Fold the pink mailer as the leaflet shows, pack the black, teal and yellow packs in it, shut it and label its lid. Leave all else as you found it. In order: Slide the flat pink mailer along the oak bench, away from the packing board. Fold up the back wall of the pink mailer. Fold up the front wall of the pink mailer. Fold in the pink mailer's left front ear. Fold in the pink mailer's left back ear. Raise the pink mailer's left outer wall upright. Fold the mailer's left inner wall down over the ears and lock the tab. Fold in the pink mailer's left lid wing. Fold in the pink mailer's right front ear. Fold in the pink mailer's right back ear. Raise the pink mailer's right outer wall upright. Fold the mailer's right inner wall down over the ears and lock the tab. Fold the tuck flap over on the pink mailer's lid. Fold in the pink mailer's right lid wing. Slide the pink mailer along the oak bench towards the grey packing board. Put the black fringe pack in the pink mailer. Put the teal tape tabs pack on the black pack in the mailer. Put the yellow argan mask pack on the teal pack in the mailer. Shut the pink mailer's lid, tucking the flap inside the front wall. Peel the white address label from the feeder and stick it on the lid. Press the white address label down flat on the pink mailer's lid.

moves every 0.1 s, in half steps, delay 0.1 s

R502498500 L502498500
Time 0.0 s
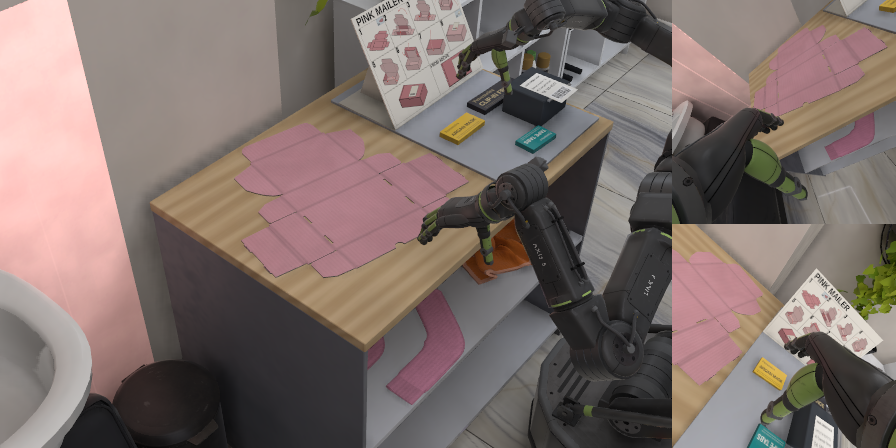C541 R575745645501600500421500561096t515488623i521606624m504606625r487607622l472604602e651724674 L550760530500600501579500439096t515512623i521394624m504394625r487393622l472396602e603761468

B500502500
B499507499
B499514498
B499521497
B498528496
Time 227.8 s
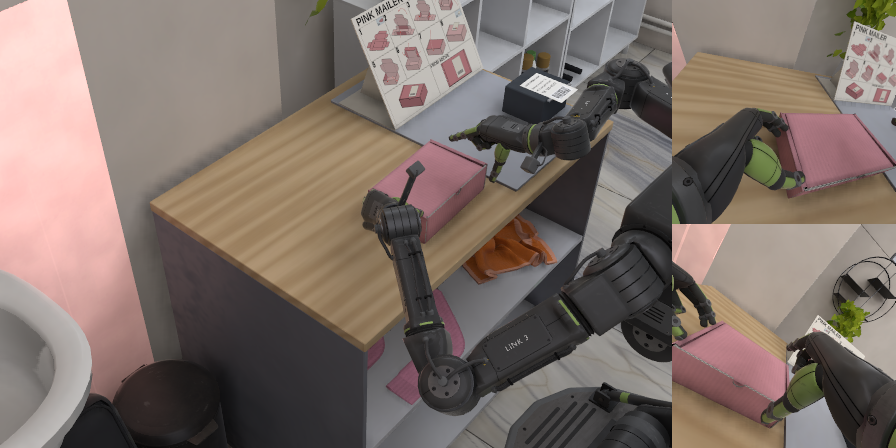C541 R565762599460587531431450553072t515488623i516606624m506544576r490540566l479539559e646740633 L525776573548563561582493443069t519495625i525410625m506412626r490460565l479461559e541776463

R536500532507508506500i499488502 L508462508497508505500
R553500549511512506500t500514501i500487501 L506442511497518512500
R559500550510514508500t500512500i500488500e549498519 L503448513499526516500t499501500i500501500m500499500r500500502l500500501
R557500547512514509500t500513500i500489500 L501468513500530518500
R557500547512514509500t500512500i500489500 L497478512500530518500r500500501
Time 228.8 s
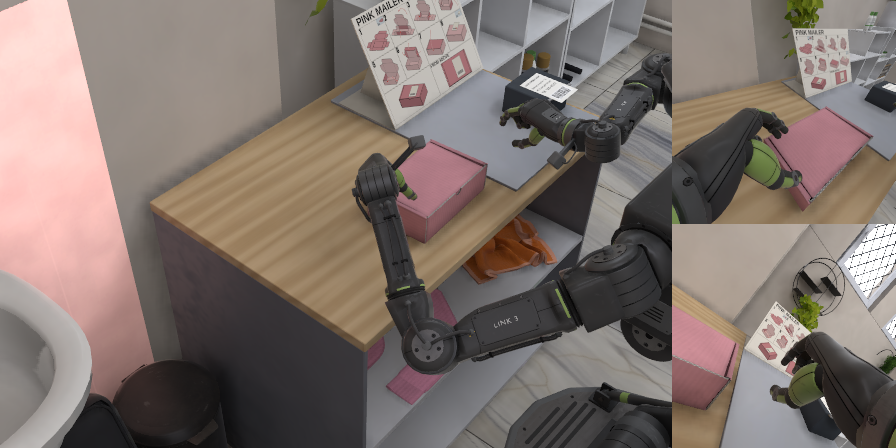C541 R589762622459574553450433555019t515523625i515571626m506543574r490540566l479539559e671742641 L525763578550577539552509415062t515492625i524415625m506416626r490460566l479461560e534768478

R555502549510514508500t500503500i500496500m500500501e569504505 L499486514500530518500t500497500i500505500m500505500
R555502549510514508500t501508498i501491498m500500499e567504501 L499486514500530518500t500496500i500505500m500505500
R552500550512514509500t502520493i503479492m500500497r500500497l500500498e564506496 L499486512500530520500t500496500i500505500m500506500
R552500552512514509500t500505499i500495499m500501500r500501500l501500500e569502495 L499486512502530521500t500496500i500505500m500506500
R554502551513514507500t499493502i499509503m500500502r500500501l500500501 L499486512502530519500t500496500i500505500m500506500
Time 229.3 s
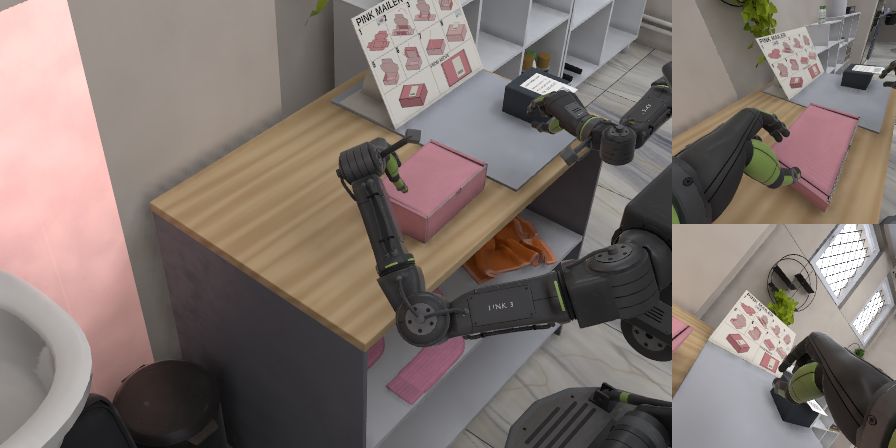C541 R605763638461563567464423552000t516540621i517551621m506543572r490540564l479539558e693744641 L524760582544586523520516403047t515486625i523424625m506425626r490460566l479461560e532762491

R557502549511514506500i498512504m500500502 L499488512500532518500t500495500i500505500m500506500
R559500548510514508500m500500501 L497486512500532520500t500495500i500505500m500506500
R557500547512514509500 L499486512500530518500t500495500i500505500m500506500
R555500547512514509500 L499486512500530518500t500495500i500505500m500506500
R553504549510514508500 L499488512500530518500t500495500i500505500m500506500
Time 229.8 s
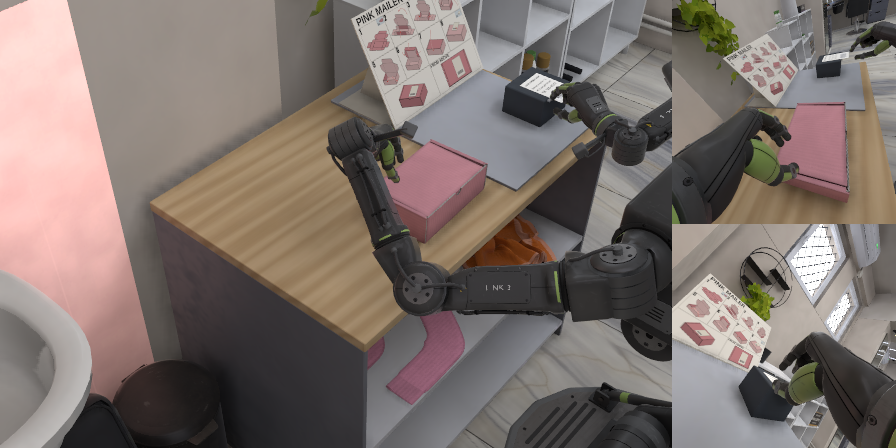C541 R619763650466554577475416548008t515530624i515563626m506544574r490540566l478539560e708745637 L523758585535593513492517402033t515480625i523431625m506433626r490460566l479461560e532756500

R553510549510514508500 L498488510500530520500t500494500i500505500m500506500
R541528536509510506500e525498489 L499490506499524516500t499494500i500505500m500506500
R522552519505506503500 Lt499494500i500505500m500506500
R509550506 L500496500t500494500i500506500m500506500
R502526498 Lt500494500i500506500m500506500
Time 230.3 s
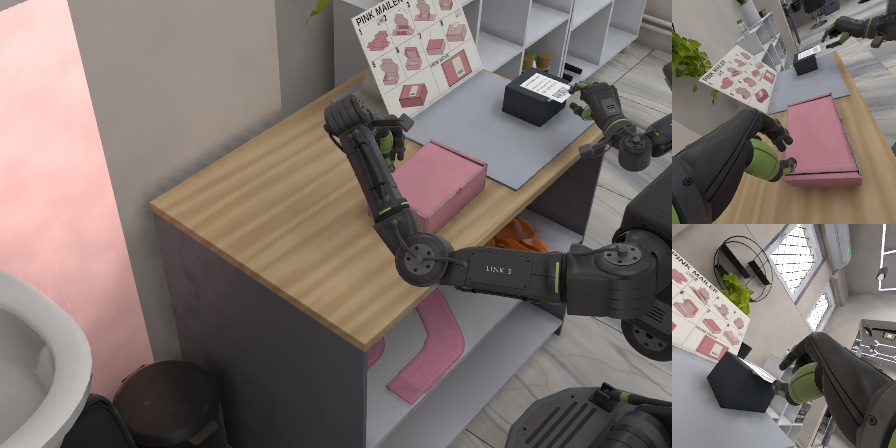C541 R631770661471545584485411543008t515530624i515563626m506544574r490540566l478539560e717745634 L522756587524597506468513406016t515472625i524439626m506443626r490460566l479461560e533749508

R500504498 Lt500494500i500506500m500505500
Lt500494500i500506500
Lt500494499i500505499
Lt500494499m500501499
Lt500494500i500502500
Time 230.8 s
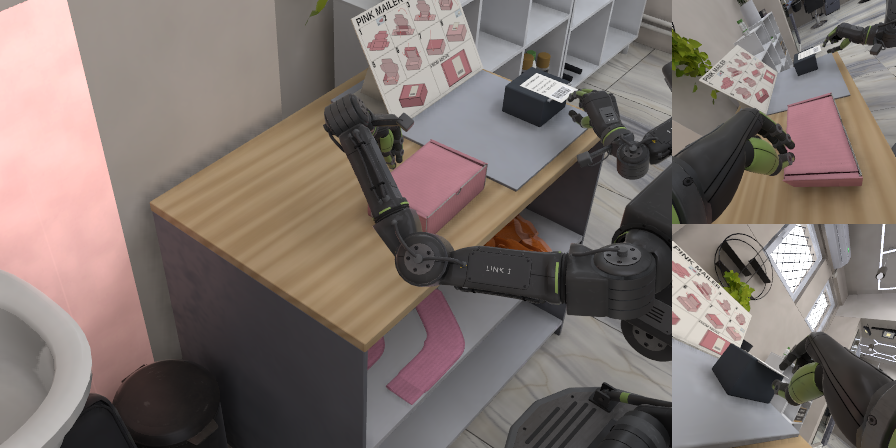C541 R631773662471546584485411543008t515530624i515563626m506544574r490540566l478539560e716746634 L522755587524597506469513406000t515463625i524448626m506449626r490460566l479461560e533749508

R499494496 L499500496
Lt500496498i499503499m500502499
Lt501487495i498507497m500506497r500500498l500499498
L500498498t501492497i499504498m500504498r500500497l501499497
Lt500496499i500502499m500502499r500500497
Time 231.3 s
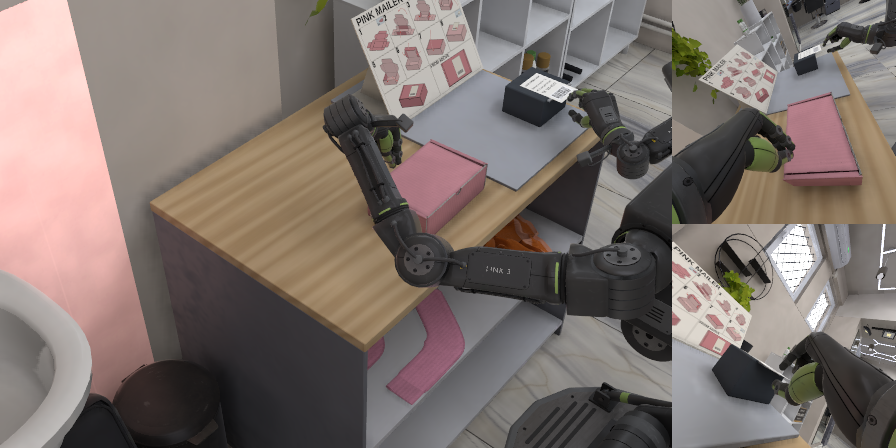C541 R631773661471546584485411543008t515530624i515563626m506544574r490540566l478539560e716746634 L522756587524597506469513406000t515458624i523450625m506450625r490460566l478461559e533749508

R500498500 Lr500500497l501500498
R497498514 Lr500500497l500500498
R492496527 Lr500499498
R491496533 Ll500499499
R490498535
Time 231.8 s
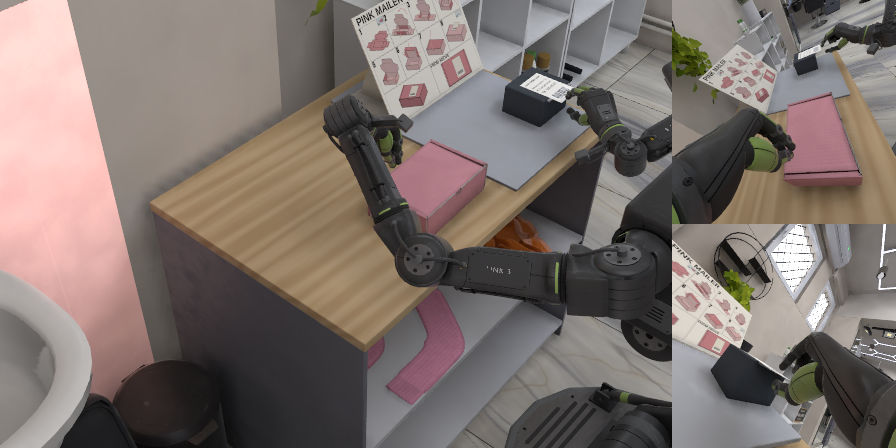C541 R630773665471546584485411543008t515530624i515563626m506544574r490540566l478539560e716746634 L522756587524597506469513406000t515458624i524450625m506450625r490459561l479460555e533749508

R490496535
R491496531
R496496518
hold
hold
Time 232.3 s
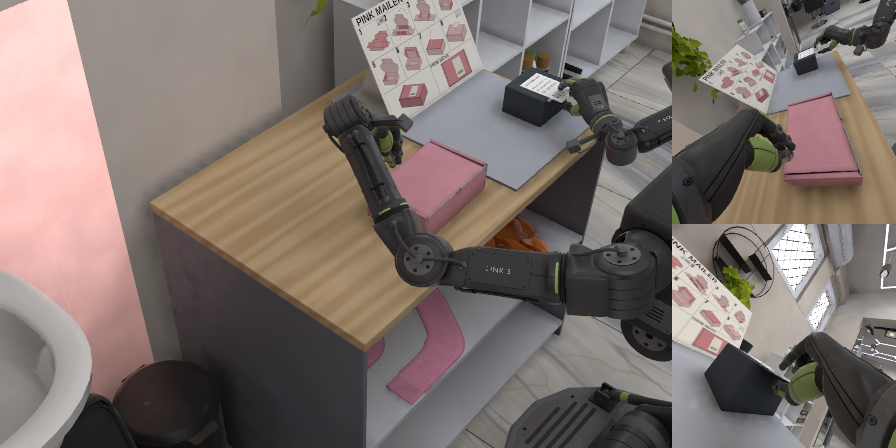C541 R628773673471546584485411543008t515530624i515563626m506544574r490540566l478539560e716745634 L522756587524597506469513406000t515458624i524450625m506450625r490459561l479459555e533749508

Rt500505500i501494500
R500498498
Ri501494500
Rt500504500i500494500
Ri500494500
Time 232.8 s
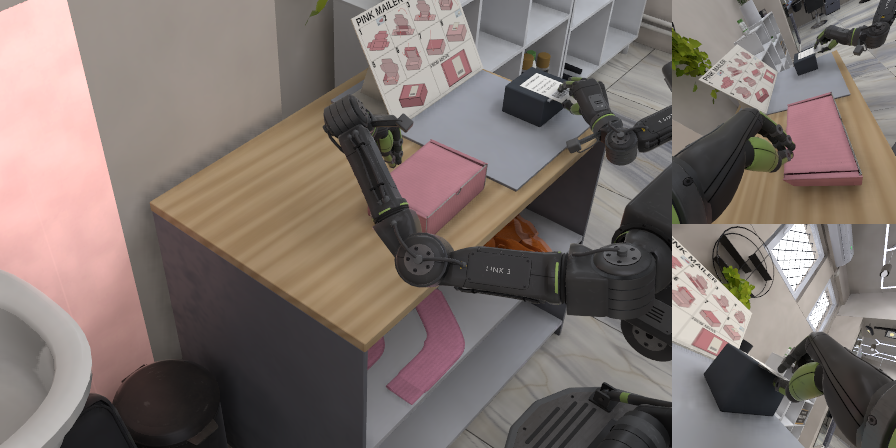C541 R628773673471546584485411543000t515535624i516557626m506544574r490540566l478539560e716745634 L522756587524597506469513406000t515458624i524450625m506450625r490459561l479459555e533749508

Rt500504500i501494499
R500494498t500504500
R500470498t500501500i501496499
R500446498t500505498i501492498m500500498r500500498l501500498
R501432496m500500497r500500497
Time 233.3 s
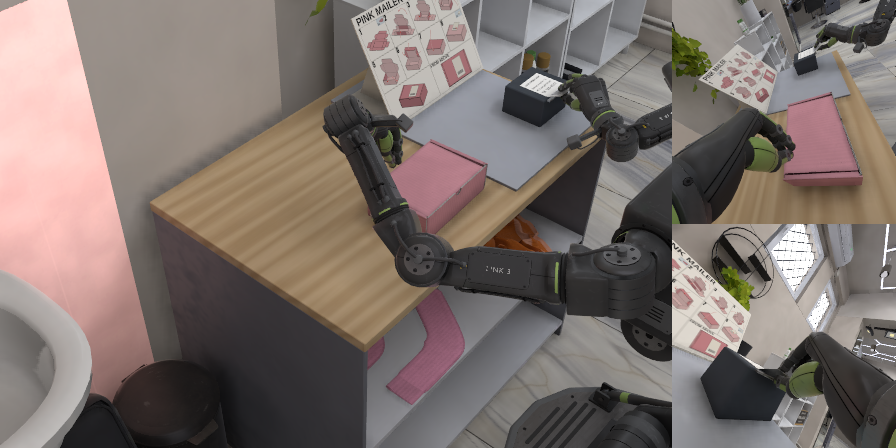C541 R628769673471546584485411543000t515538625i517552626m506544574r490540566l478539560e717745634 L522756587524597506469513406000t515458624i524450625m506450625r490459561l479459555e533749508

R501430496t501506498m500500497r500500497l501500497 Lt501497498m499501499
R501432496m500500497r500500497
R500438498m500500497r500500497l500500498 Lt500496499m500502499
R500460498m500500497l500500498
hold
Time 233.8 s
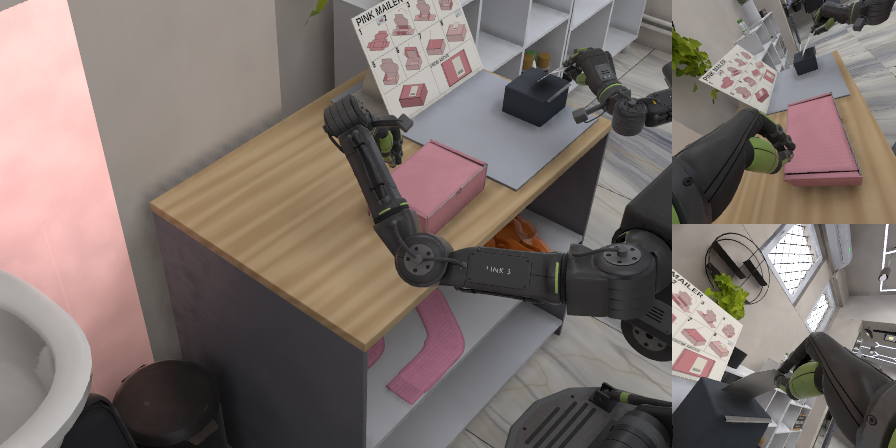C541 R628752673471546584485411543000t515538624i517550625m506544569r490540561l479539556e721740632 L522756587524597506469513406000t515458624i524450625m506450625r490459561l479459555e533749508

R500496498m500500497r500501498l500501498
hold
R495496493502500500500
R468494466502498498500e463496520
R440494438505498497500e424500537
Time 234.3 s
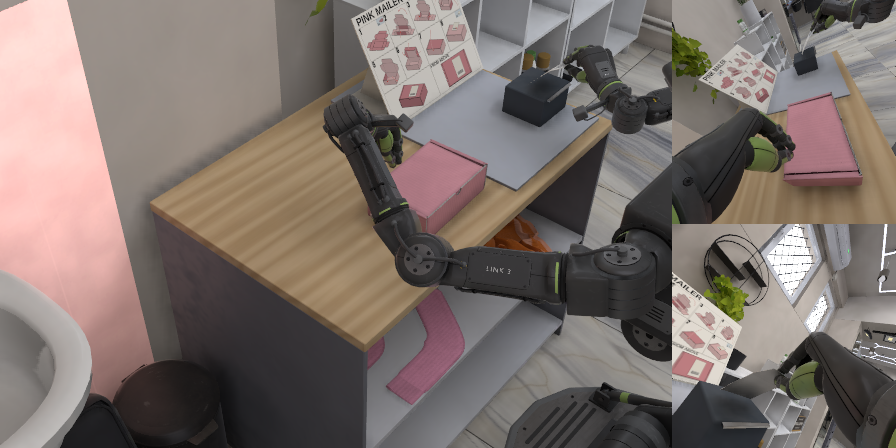C541 R627751672471545584485411543000t515538624i517550625m506544566r490541559l479540554e720740632 L522756587524597506469513406000t515458624i524450625m506450625r490459561l479459555e533749508

R427494424505498495500e397502541
R425496422505498495500
R427494422505498495500
R429496425505498495500t502506498r500501499
R429500425503498495500
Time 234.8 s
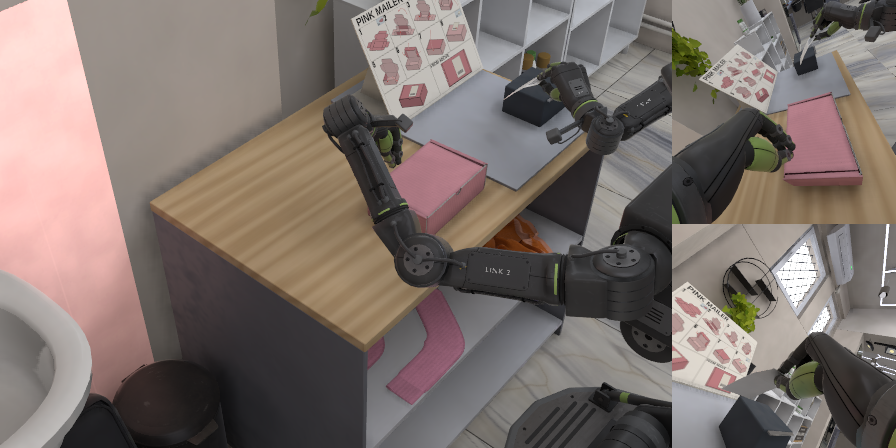C541 R607750652471543586480410538000t515538624i517550625m506544566r490541559l479540554e694742641 L522756587524597506469513406000t515458624i524450625m506450625r490459561l479459555e533749508

R427502424503496495500e385530493
R427502424505496495500e395574477
R429502425505498497500e402602462
R430504425505498497500e404596450
R429500425505496497500e408570445
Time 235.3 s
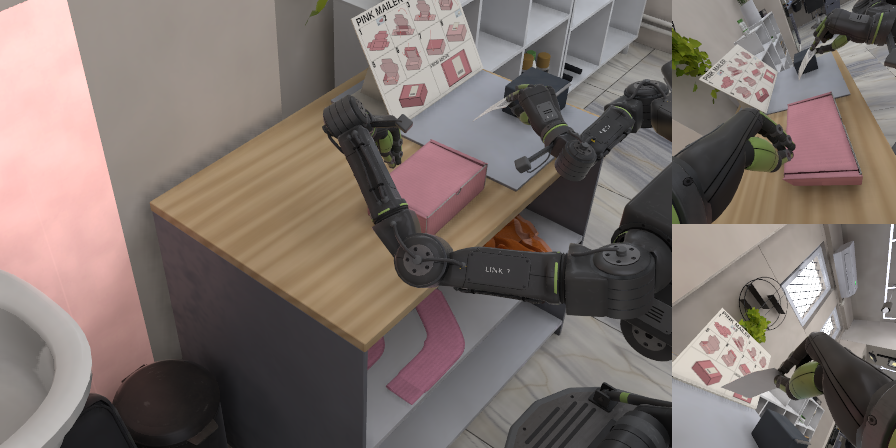C541 R587751632471541586475409535000t515538624i517550625m506544566r490542559l479540554e663756637 L521756587524597506469513406000t515458624i524450625m506450625r490459561l479459555e533749508

R429500425505496495500e413556440
R428500427505496495500e421554431
R428500427505496497500e427558420
R428500427505496497500e433558412
R430502425505498497500e441550407
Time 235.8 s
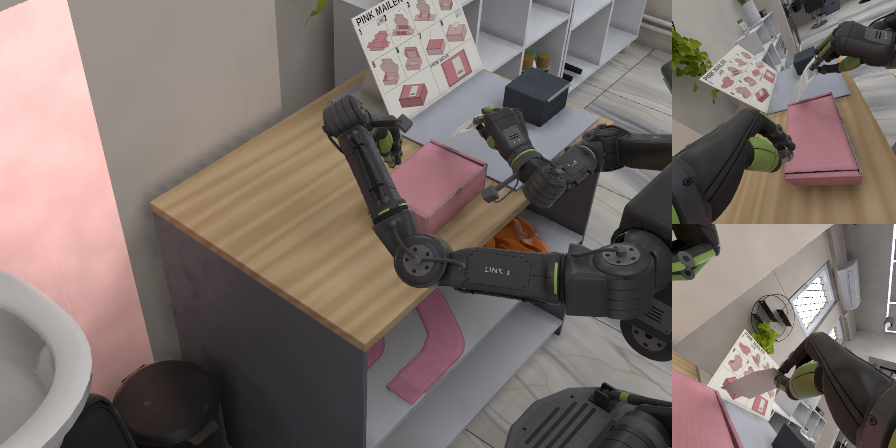C541 R567752612470539587470409530000t515538624i517550625m506544566r490542559l479540554e640773619 L521756587524597506469513406000t515458624i524450625m506450625r490459561l479459555e533749508

R434508430505498497500e446524420
R447534443505496497500e459498454
R463560461t503506499i500496499e481500475
R483556482
R497540495
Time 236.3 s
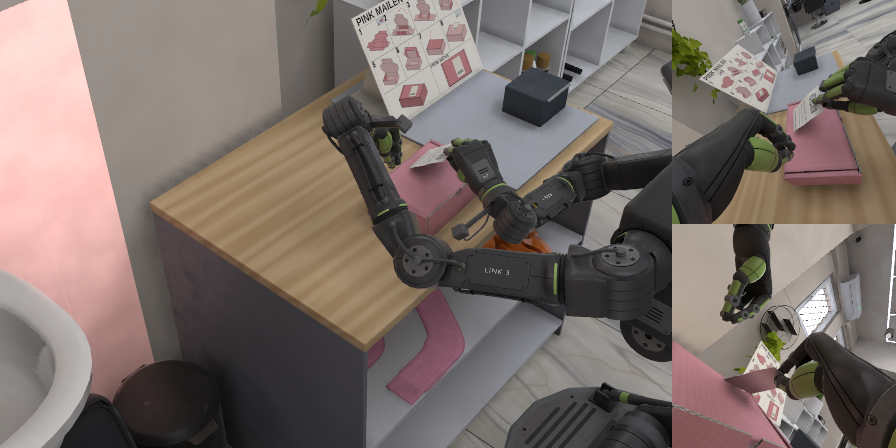C541 R552761597470536588467409526000t515538624i517550625m506544566r490542559l479540554e628779602 L521756587524597506469514406000t515458624i524450625m506450625r490459561l479459555e533749508

R504518501
R504504501
hold
hold
hold
hold
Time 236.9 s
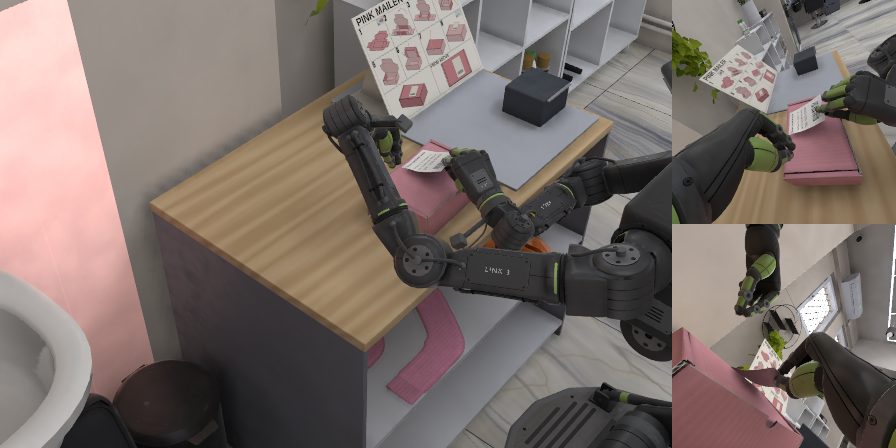C541 R552765597469537588467409526000t516538624i517550625m506544566r490542559l479540554e629781601 L521756587524597506469514406000t515458624i524450625m506450625r490459561l479459555e533749508

R506498501
hold
hold
hold
R505498503500496500500 L524508532
R507498506500490500500e518512512 L545518565
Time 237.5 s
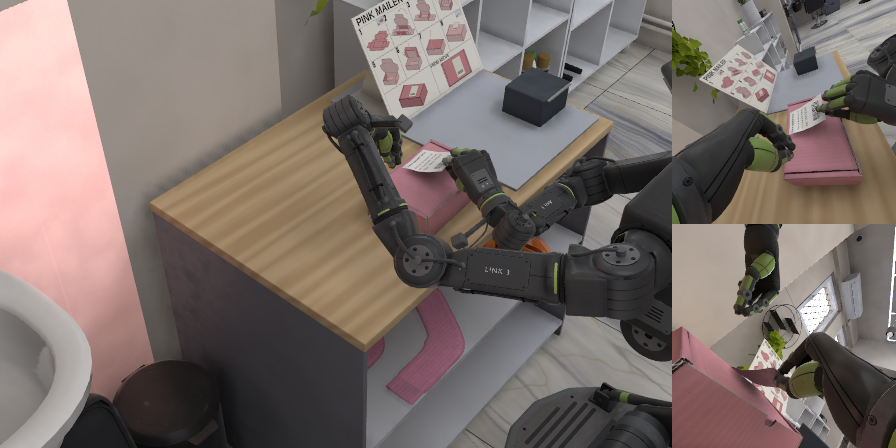C541 R552765597469537588467409526000t516538624i517550625m506544566r490542559l479540554e630782601 L521756587524597506469514406000t515458624i524450625m506450625r490459561l479459555e533749509

R508498508500488500500e524518511 L556522580
R508498508500490500500e521516509 L553522575
R505498503500494500500 L547532566502500500500
L541546556
L523550534
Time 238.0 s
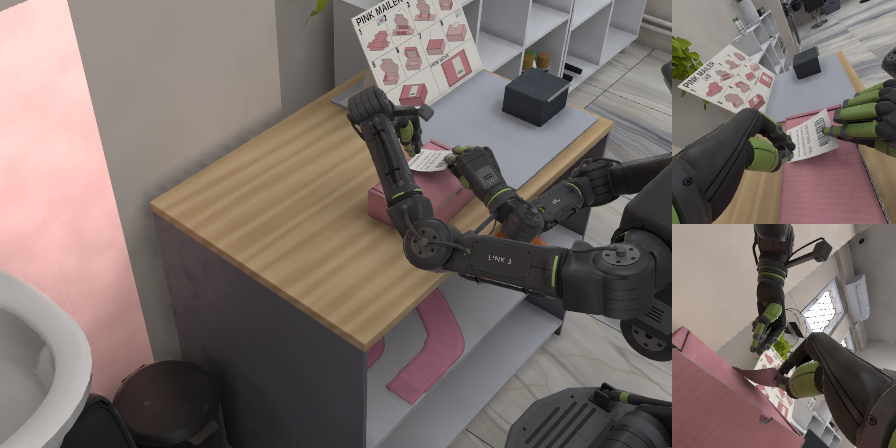C541 R553765599462537585465410524000t516538624i517550625m506544566r490542559l479540554e634785604 L535764607524597506468514406000t515458624i524450625m506450625r490459561l479459555e540753522

L512548513
L502538500
L502530498
Rt501507497 L500520498t501490496i498505498m499504498
Lt503476489i496511495m499510495
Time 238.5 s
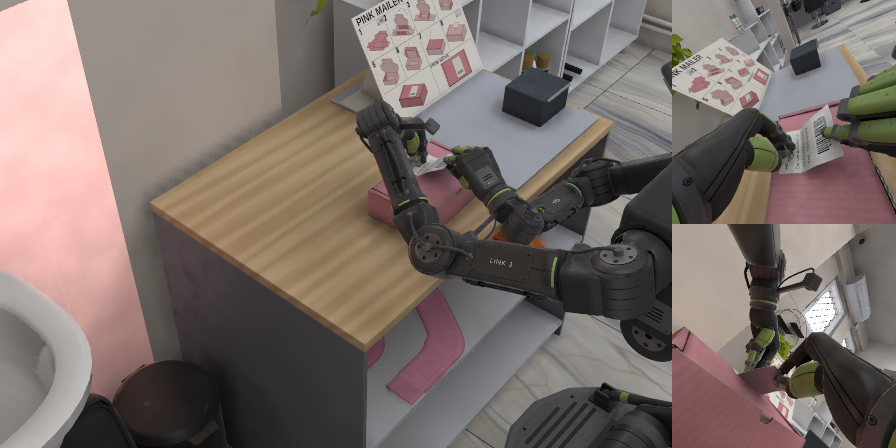C541 R553765598462537585465410524000t517538625i517549625m506544566r490542559l479540554e634785604 L537773610524597507468515406000t515458624i524450625m506451624r490459561l479459555e541757522

R502496498 Lt505465480i494517492m498516491r499499498l500500499
R502496498 Lt505465480i495518491r499500497l500500498
Rt499506498i500498499 Lr500499497
R500492500t500502500i500499500 Lt504468481r500499497l500499498
R500490502t500499500i500501500 Ll500499498
